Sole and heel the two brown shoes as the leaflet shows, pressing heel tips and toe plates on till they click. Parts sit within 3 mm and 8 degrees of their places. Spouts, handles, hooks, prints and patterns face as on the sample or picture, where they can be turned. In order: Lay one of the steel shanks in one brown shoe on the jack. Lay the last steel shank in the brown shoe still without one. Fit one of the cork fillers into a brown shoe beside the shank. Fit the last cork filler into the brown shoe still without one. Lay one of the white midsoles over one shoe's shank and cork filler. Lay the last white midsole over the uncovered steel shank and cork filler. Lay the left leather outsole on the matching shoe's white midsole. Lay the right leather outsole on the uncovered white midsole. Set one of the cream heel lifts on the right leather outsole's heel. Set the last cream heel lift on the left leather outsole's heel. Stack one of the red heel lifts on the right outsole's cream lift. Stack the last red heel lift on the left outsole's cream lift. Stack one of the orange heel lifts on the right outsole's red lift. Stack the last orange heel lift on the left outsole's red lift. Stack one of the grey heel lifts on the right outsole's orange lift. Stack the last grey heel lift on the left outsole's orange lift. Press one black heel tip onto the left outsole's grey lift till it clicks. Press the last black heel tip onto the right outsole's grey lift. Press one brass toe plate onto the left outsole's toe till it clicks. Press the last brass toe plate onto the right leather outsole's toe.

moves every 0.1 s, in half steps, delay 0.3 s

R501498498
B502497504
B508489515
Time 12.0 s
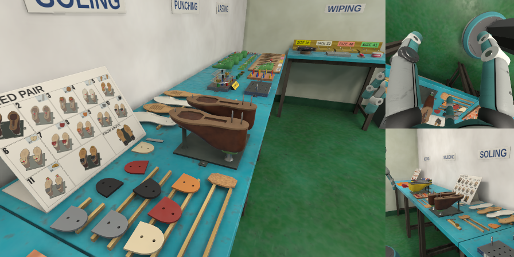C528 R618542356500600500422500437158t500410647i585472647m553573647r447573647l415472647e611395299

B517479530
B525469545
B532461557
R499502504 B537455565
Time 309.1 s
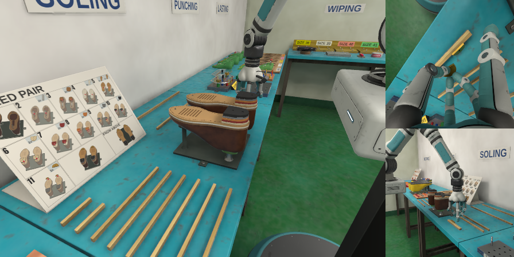C528 R561581472500600500418500557011t500488646i596469642m508511646r491513645l410471645e587438414

R434426461500494500500
R428438459499494502500
R425452457499494502500
R419468455499494502500
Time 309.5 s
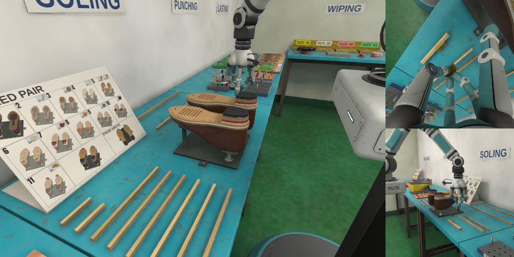C528 R547561463500600500416500554011t500488646i596469642m508511646r491513645l410471645e586429402

R414482452500494500500
R409496448500492500500
R408504447499492502500
R411510449499492502500
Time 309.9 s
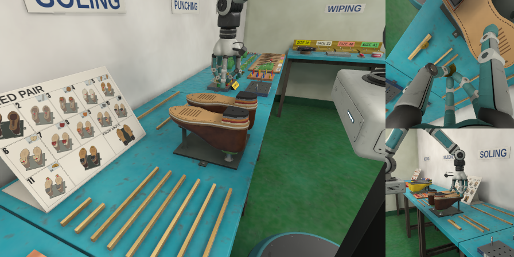C528 R530552454500600500413500550011t500488646i596469642m508511646r491513645l410471645e583427394

R419512455499494502500
R435510464499496502500
R451508473499496502500
R471504482
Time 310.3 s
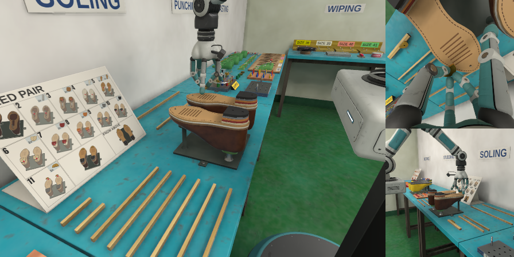C528 R510554443500600500411500545011t500488646i596469642m508511646r491513645l410471645e574430392

R485502490
R495500497
hold
hold
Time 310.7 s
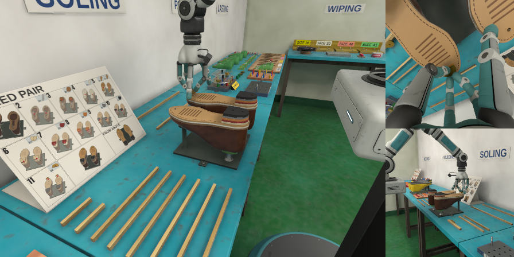C528 R500556438500600500410500543011t500488646i596469642m508511646r491513645l410471645e568433391

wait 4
R503498502
hold
hold
hold
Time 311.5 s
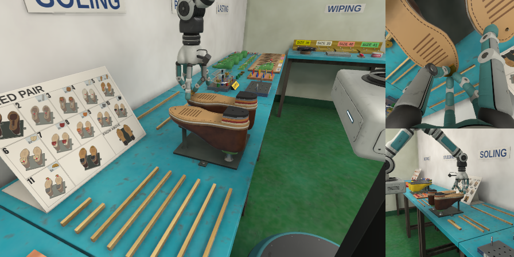C528 R500556438500600500410500543011t500488646i596469642m508511646r491513645l410471645e568433391

R503500500500498500500
R503504500
R501508498
R501510498
R503508500
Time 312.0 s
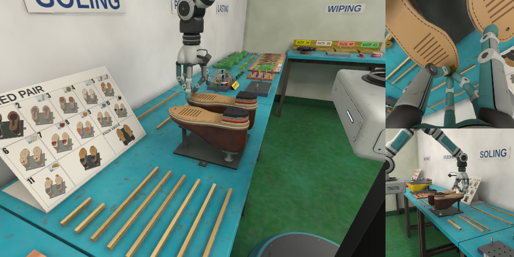C528 R500556438500600500409500542011t500488646i596469642m508511646r491513645l410471645e568433391

R503506500
R503504500
R503504500
hold
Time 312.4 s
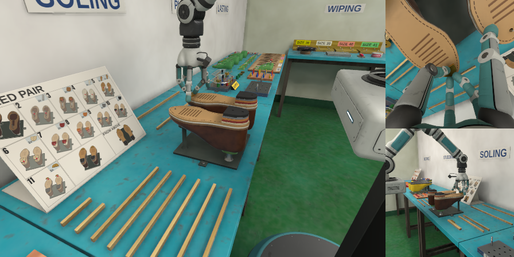C528 R500558438500600500409500542011t500489645i596469642m508511646r491513645l410471645e567434391

hold
R502506501t500504497m497496497r503496498
R502508501
R503512500
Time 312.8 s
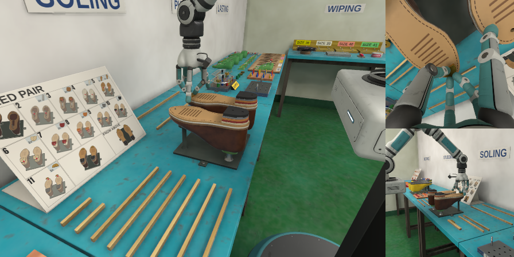C528 R500559438500600500409500542011t500489645i596469642m508512646r491513645l410471645e567434392

R503516500
R503522500
R503526500
R503528500
R503530500
hold
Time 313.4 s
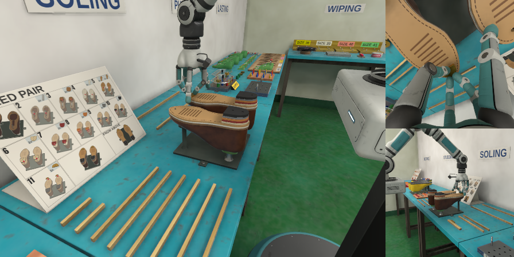C528 R500559438499600500409499542012t500488644i596469642m508511645r491513645l410471645e566434392

hold
R503520500
R503514500
R503506500
R503498500
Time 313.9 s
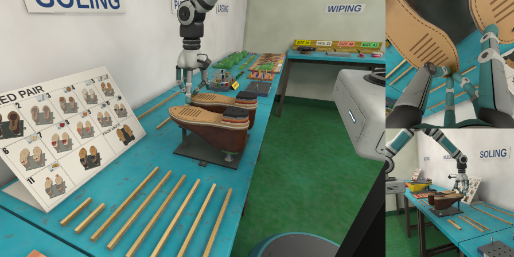C528 R500559438499600500409499542012t500488644i597469642m508511645r491513645l410471645e566435392

R503496500
R503494500500500500500
hold
hold
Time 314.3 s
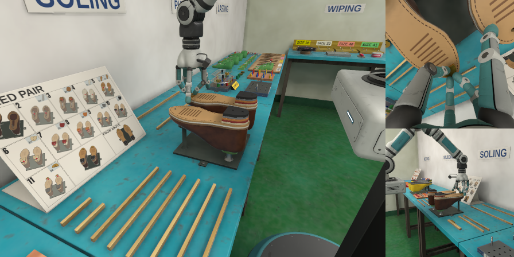C528 R500559438500600500409500542012t500488645i597469642m508511645r491513645l410471645e566434392

R503498500i504499497
Rt500502499m498497499r501497499l494498497
Rt500495501i511497492m502502500r498501500l484495490
Rt500491502i517495486m504505501r497504501l483495489
Rt500491502i515495488m505506501r496505501l487496491
Rr497504501l489496491
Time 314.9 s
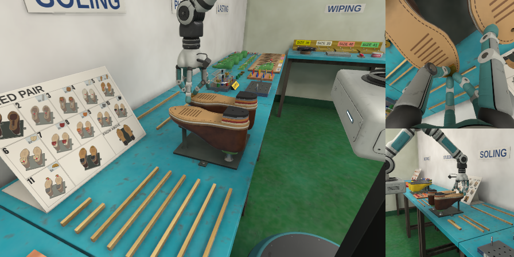C528 R500559438500600500409500542012t500488645i597469642m508512646r491513646l408470644e566434392

Ri506498495
Ri503499497
hold
hold
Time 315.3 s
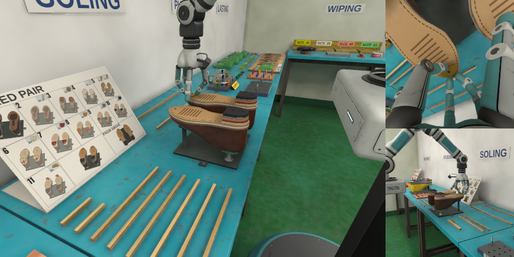C528 R500559438500600500409500542026t500479647i611464631m512517646r488517647l390464632e566434392

R504492501
R509484504t500502500m499499500r501498500
R525472513500500497500t500504500m497496500r503496500
R544464521498500496500
R568460531497500493500t500504499i499500501m498498499r502497499
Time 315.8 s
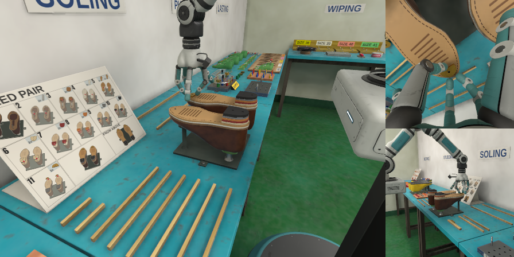C528 R500558438500600500409500542027t500479647i613463629m513518646r487518647l387463629e567434392

R587460540497498490500t500509495i496501504m496494496r505493496l502501502
R597462547495498489500t500501500i499500500m499499500r500499500l500500499
R600466549495500489500t500498501m500500501l500500499
R599472548495500489500i502499498
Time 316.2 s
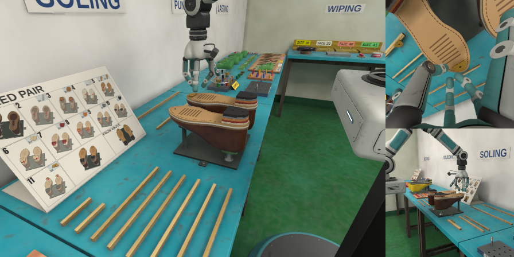C528 R508552442503600499409503542019t500483647i613463629m510514646r490514647l387463629e572430391

R595478545495500489500
R587494540497500490500r500501500l500500501
R576510534499500492500i502500498
R561532528497500493500l500500501
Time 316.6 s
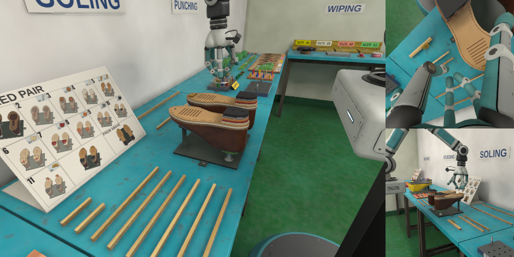C528 R529544452510599495409511541016t500484646i609464632m509513646r490513646l388464629e582427392

R547552524499498494500
R536576515i502499498
R525592510500500497500l499500499
R518604506
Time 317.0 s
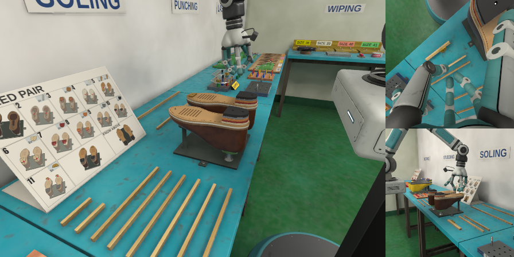C528 R546547460515599493410517541017t500484646i612464630m510513646r490513646l387463629e585427396

R512608504i501500499
R510600503501500498500
R509584501l498499498
R507558500
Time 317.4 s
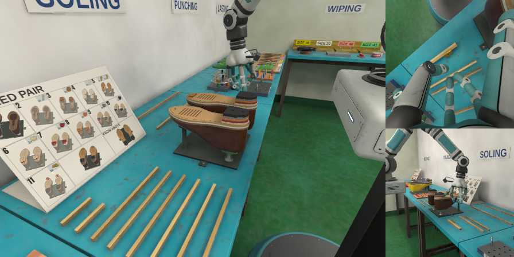C528 R551566463517598492410519540017t500484646i613463629m510513646r490513646l389464631e581434406

R504532501i502499498
R502512501
hold
R501498498i501500499
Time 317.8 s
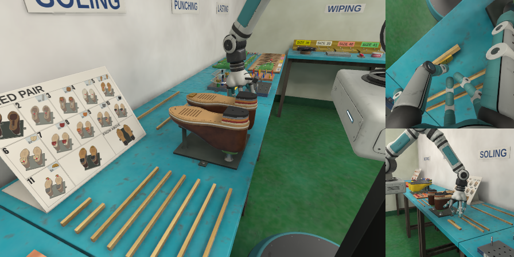C528 R553584463519598492411520540017t500484646i611464631m510513646r490513646l388464630e576443415

hold
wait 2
Ri502499498
R500498497
hold
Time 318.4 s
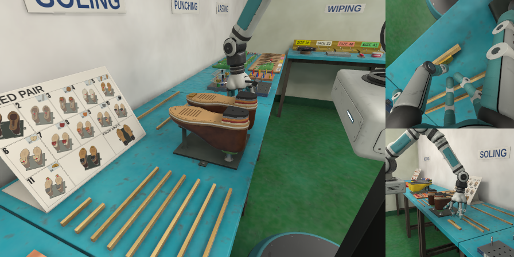C528 R553586463518598492411520540017t500484646i612464630m510513646r490513646l387463629e576444415

Ri500500499
hold
hold
R501504498
R503510500i500500501
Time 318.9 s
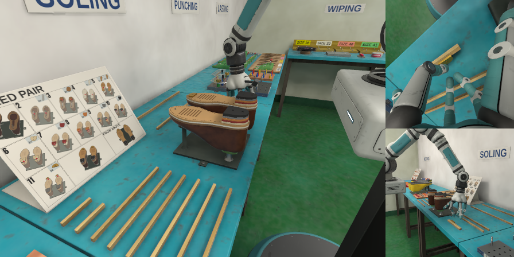C528 R553586463518598492411520540017t500484646i613463629m510513646r490513646l387463629e576444415

R503520500
R504526498i500500501
R504526498
R505520496
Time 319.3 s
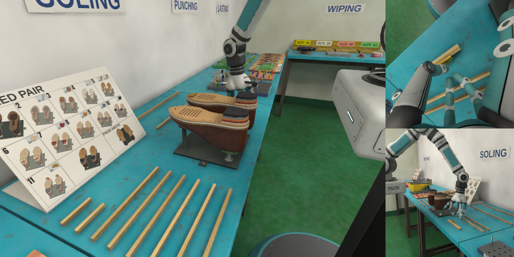C528 R553587463518598492411520540017t500484646i613463629m510513646r490513646l387463629e576445416

R505512496i501500499
R507504497
R507498497
R508496496i502499498
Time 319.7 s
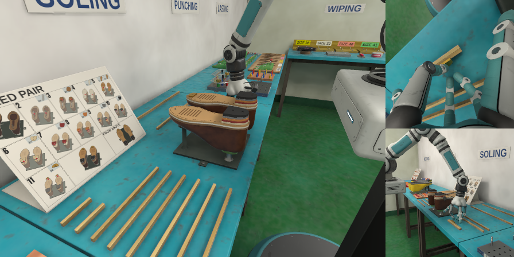C528 R553593463518598492411520540017t500484646i612464630m510513646r490513646l387463629e574448418

R508496496
R508496496t500498501
R505498496
R505498496
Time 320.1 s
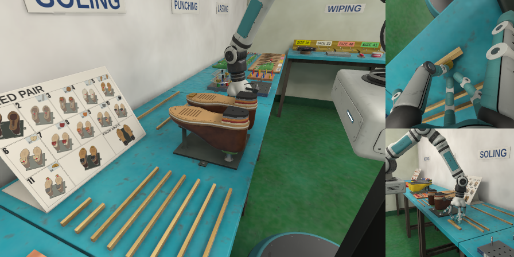C528 R555593463518598492411520540016t500485646i611464631m510513646r490513646l387463629e575448418

R508498496
R508498496t500501500m499499500r501499500
R508498496t500502499i499500501m499499499r501499499l501500500
R507498497t500507496i497501502m496495497r504495497l502501502
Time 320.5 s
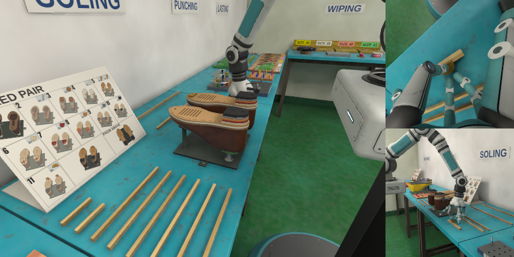C528 R556593462518598492411520540017t500483646i613463629m510513646r490513646l387463629e575447418

R507498497t500501500i499500500m500499500r500499500l500500499
R508500496t500504498i499500501m498497498r502497498l499500499
R508500496t500507496i496502504m496494496r504494496l502501501
R506498495t500511493i494502505m494492494r506492494l504501504
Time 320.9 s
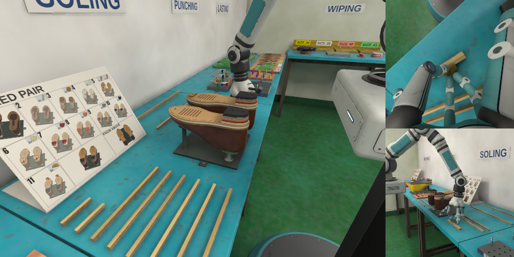C528 R557593461518598492411520540013t500486645i612463630m508512645r491512645l389464631e576447418

R505498496t500507496i494502505m495494496r505494496l506502504
R505498496i494502505m496497498r504497498l505501503
R504496498t500497502i494502504m499502501r501502501l506502504
R501494498t500494504i494502504m501504502r499504502l505502504
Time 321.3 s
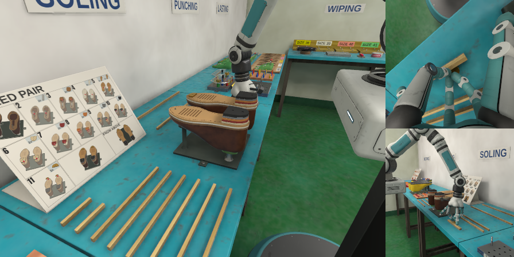C528 R558593461518598492411520540001t500493641i608465633m506506643r493507643l394466635e576446418

R501490498501500506500t500491504i499500500m503506502r498506502l500500501
R504488498503500510500t500488504i508497494m505509503r495509503l492497494
R510486497506500512500t500487502i511496491m507510502r493510502l491497493
R511488495507502515500i510497492m506508502r494508502
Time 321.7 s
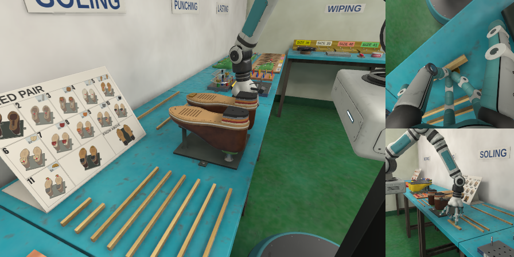C528 R559593461518598492411520540002t500493642i602467638m507507643r493507643l400467639e577446418

R509486494507500517500l493498494
R509488494507500517500l494498495
R508490496506500512500
R506494499503500507500m500501500
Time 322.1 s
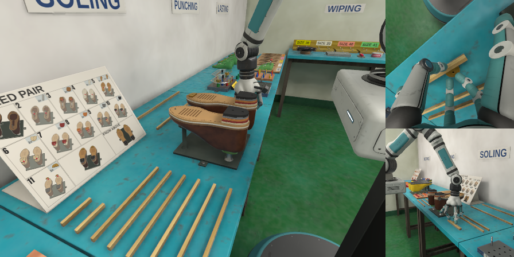C528 R560590460510599496409511541028t500477646i610464632m513517646r487517646l393465634e581442415

hold
hold
hold
hold
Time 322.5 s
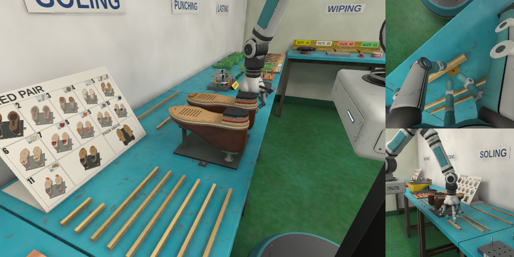C528 R561588460501600500409501541032t500476646i612463630m515519647r486519647l388464630e584438413

R501498498502500501500
hold
hold
R500500500500500497500
R500502503501500491500
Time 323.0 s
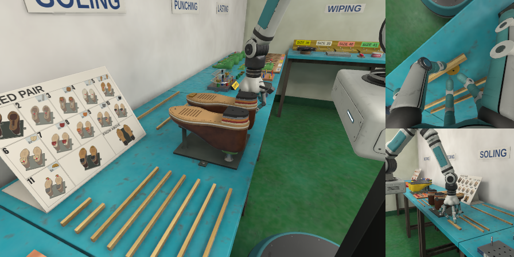C528 R561588460500600500409500541033t500476646i612463630m514520647r486519647l388464630e585438413

R500506507504500483500
R499510509505500479500
R499514509503500478500
R499516509503500482500
